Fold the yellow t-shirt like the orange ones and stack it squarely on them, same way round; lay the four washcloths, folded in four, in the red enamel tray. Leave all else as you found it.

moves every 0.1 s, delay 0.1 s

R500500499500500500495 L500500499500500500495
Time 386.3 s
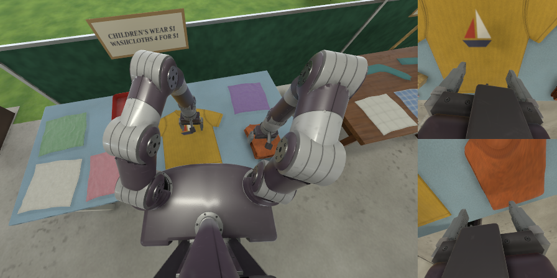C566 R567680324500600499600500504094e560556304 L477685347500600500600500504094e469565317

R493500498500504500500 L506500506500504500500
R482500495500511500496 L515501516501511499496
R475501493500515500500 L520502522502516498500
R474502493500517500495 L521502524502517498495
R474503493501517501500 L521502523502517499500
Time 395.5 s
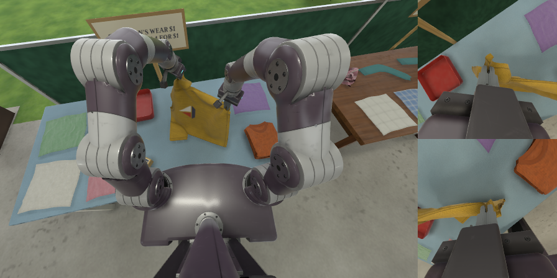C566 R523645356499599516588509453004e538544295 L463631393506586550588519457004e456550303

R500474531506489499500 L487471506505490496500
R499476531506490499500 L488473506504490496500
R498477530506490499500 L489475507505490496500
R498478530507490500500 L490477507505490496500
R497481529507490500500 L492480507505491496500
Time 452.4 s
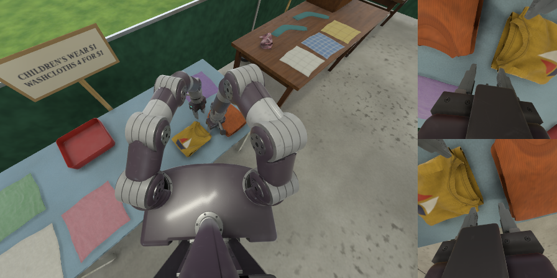C566 R509695351493599508586502551049e524576320 L486695378508599491437498422049e470594331

R499497495499516503500 L496497499498484501500
R498497494499516503500 L495497497498484501500
R497498493499516503500 L494497496498484501500
R496499493500516503500 L494498495498484501500
R495498493500516503497 L494498495497484501500
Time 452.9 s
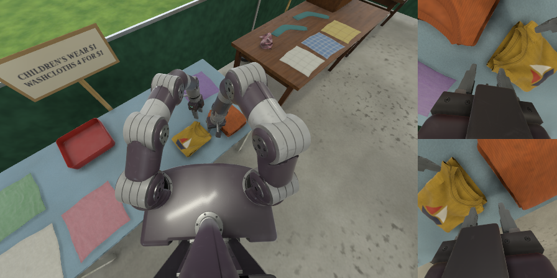C566 R508694349491599510597507523049e524573317 L484694377509599489464493407049e468592331

R495498492499516502500 L493498495497485502500
R495499492499516502500 L493499494498485502497
R494500493500516503500 L493500494498484501497
R494499493500515503500 L494499494498484501500
R494499493499515503500 L494499495498484501500
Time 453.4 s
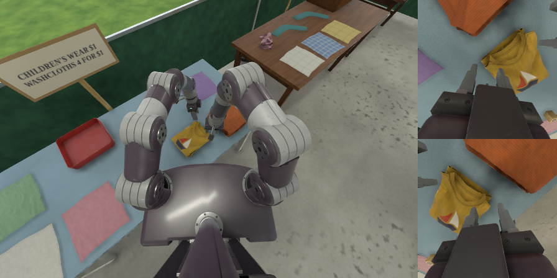C566 R505693345489599512599511493046e522572315 L480693374511599488492488401046e466590331

R494499495499516503500 L494500495497484501500
R495501495499516503500 L495501495497484502500
R495502495499516503500 L495501495497484502500
R495503495499516503500 L495503494498484502500
R495504495499516503500 L496504494498484502500
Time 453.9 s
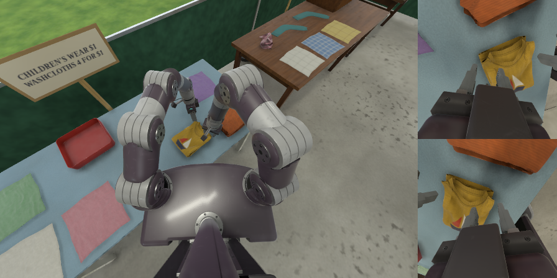C566 R502694343488598514592516464046e520572313 L477693372512598486522484404046e464589331

R495506495499516503500 L496506495497484502500
R495507496499516504500 L496507495497485501500
R495508496498516504500 L496508495497485501500
R495508496498515503500 L495509495497484502500
R495509496499515503500 L495509495498484502500
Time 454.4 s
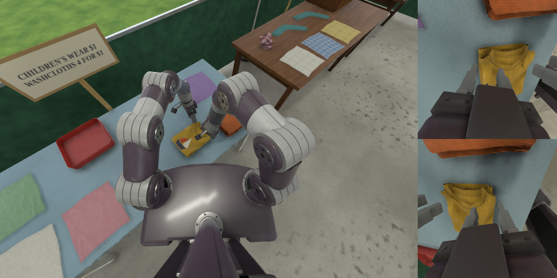C566 R500697341487598515576519438046e519575311 L475697369513598485549480415046e462590331

R495509496499515503500 L496509495498485502500
R497505497500509502500 L498505496499491501500
R499502498500503501500
L501500499500500500500
hold
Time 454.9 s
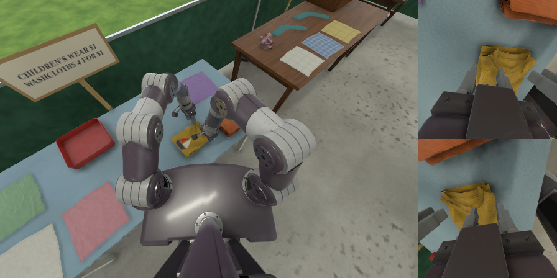C566 R498700339486598516564521426046e518579309 L474700368514598485564479426046e461592331

R500501500 L500501499
R499509500 L500509499
R499518500 L500518498
R499521499 L500522498
R499519500 L500520499
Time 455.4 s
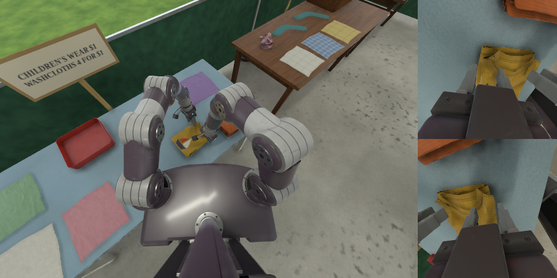C566 R498705340486598516564521426046e518583310 L474705368514598484564479426046e461595332

R499516499 L500516498
R499513499 L500513498
R500510499 L500511498
R500508500 L500508499
R500506500 L501506499
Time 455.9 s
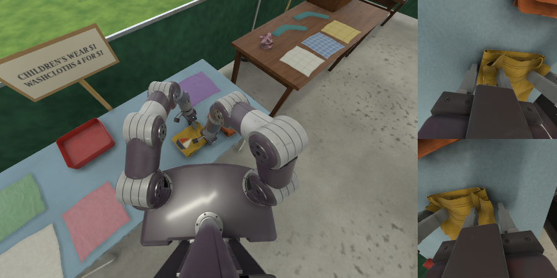C566 R497713340486598516564521426046e518591310 L474713367514598484564479426046e461602333

R500505499 L501504499
L500502499
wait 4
R500501500
hold
hold
R499501501500500500494 L501501499500500500495
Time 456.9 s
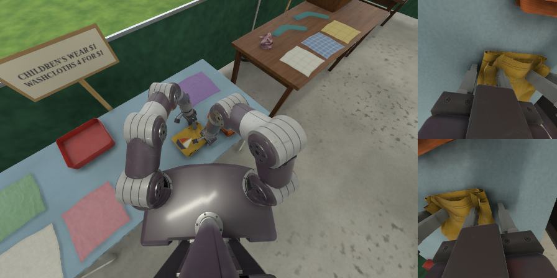C566 R497714340486598516564521426046e518593310 L474714367514598485564479426046e462603334

R499501501500500500490 L502501498500500500491
R498501502 L502501497
R499501501500500500495 L502500497500500500492
R499500501
R499500501500500500493 L501501498500500500497
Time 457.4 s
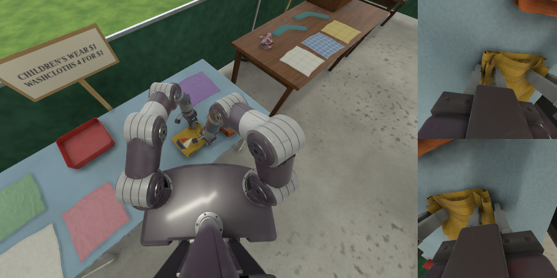C566 R496714341486598516564521426032e517593311 L475714366514598484564479426029e462603333

R498501501 L502501497
R499501501500500499497 L502501497500500500495
R499500501 L502501497
R498501501500500500494 L501501497500500500495
R498501501 L502501497
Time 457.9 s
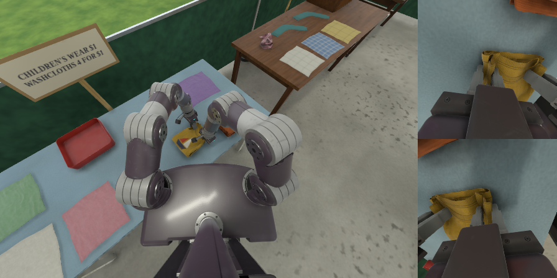C566 R496714342487598516564521426022e516593312 L475714366514598484564479426021e463603333

R499501501500500500492 L502501497500500500492
R497501503500500500492 L503501495500500500492
R496502504500500500495 L503503494500500500495
R497502503500500500495 L503503496500499500495
hold
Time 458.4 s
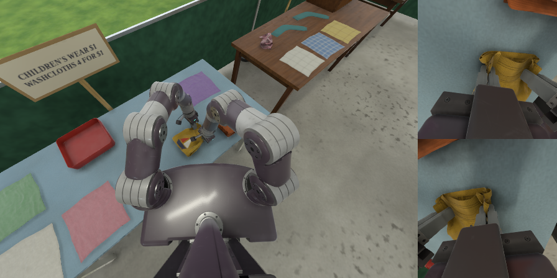C566 R494714343486598516564521426008e515593314 L477714364514598485564480426007e463602333

hold
hold
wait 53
Re503504495
hold
Re504505493 Le500502501
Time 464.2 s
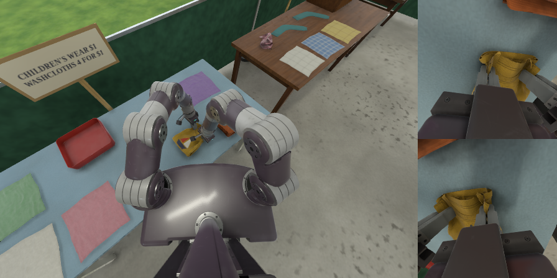C566 R494713344486598516564521426007e515592313 L477713364514598485564480426007e464601333

R500500499 L500500498
R499493498e502495494 L499493498
R497486498e500487496 L498486497e499494499
R497481498 L498481497
R497479497501499499500 L497479496
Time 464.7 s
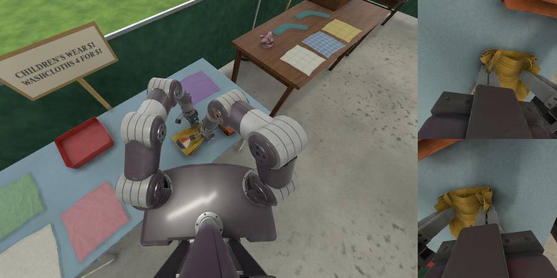C566 R493709343486598516564521426007e517589310 L476709363514598484564479426007e463597331

R497478497502497498500e494476500 L495479494502497498500e498488496
R497478496503494497500 L493478493503494497500
R496477495503493496500 L491476491504493496500
R497476495504493496500 L491475489504493496500
R498475496505493496500 L492475490504493496500
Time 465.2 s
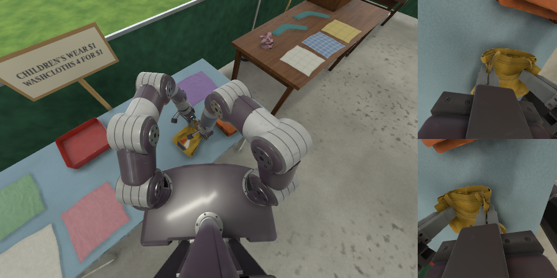C566 R492698341489598518570521431007e515578307 L474698360518598490568480430007e460585326

R499474497505492496500 L495474492503493496500
R500474498504491496500 L498473494503491496500
R503474499504489496500 L501473495504489497500
R506472502504488497500 L503472496504488498500
R509471504504487497500 L504471495504487497500
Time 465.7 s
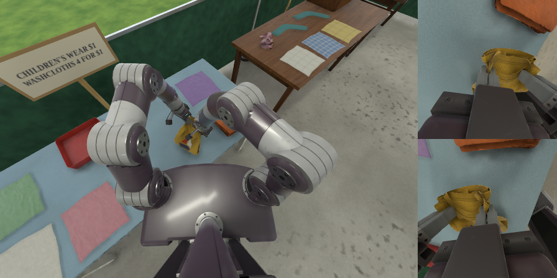C566 R492684341492596525581521445007e520570297 L471684357526597501577480440007e455571316

R511471507504486497500 L505471495504486497500
R513471508505485497500 L505471494504486497500
R514472508505486498500 L506473494504486498500
R514474508504487498500 L506474494503486498500
R513476509503487498500 L507475495502487498500
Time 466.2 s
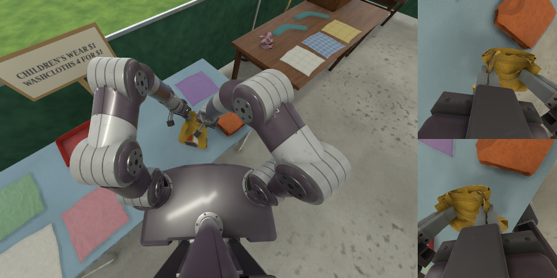C566 R498668344489594531593521469007e527557293 L474668354528595516589481459007e455558303

R513477509502488498500 L508477496501488499500
R513477510502488499500 L510478497501488500500
R514479510501488499500 L511479498501489500500
R515480510501488499500 L513479499501489499500
R514480510502488499500 L514480500501488499500
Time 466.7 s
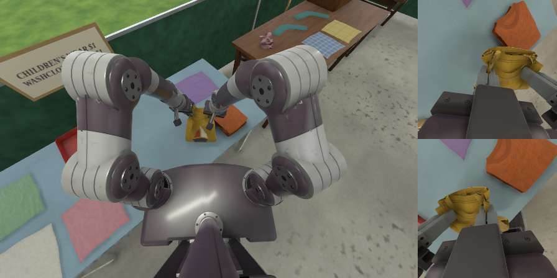C566 R504656349483594531598520491007e533547292 L478655353524593526596481480007e458549293

R514480510502488499500 L515481501501488500500
R513484508501489500500 L513485501501490500500
R507492505 L507492501
hold
hold
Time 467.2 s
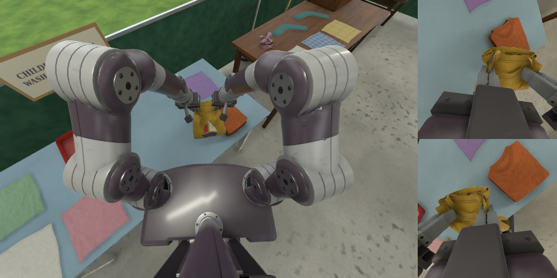C566 R510647354478593530597521509007e538545289 L484647353520593532598480496007e461543289

hold
L500500499500499500500
hold
hold
hold
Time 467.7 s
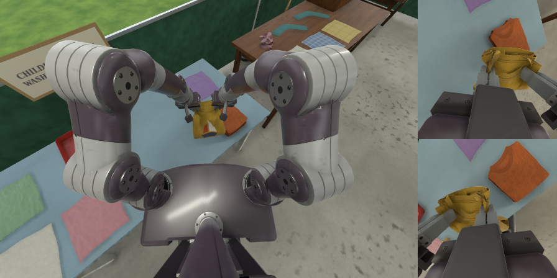C566 R510647354478593530598520509007e539545289 L485647353520593532598480496007e461543289

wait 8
B501498502
B502492507
B505484514
R502500500500499500500 B508475522
B511466530
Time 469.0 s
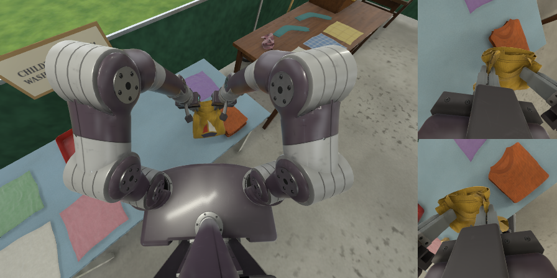C565 R511647354478593530598520509007e540545290 L485647353520593532598480496007e462543289

B513459537
L502501500 B516453542
B518447547
B520441552
B522438556
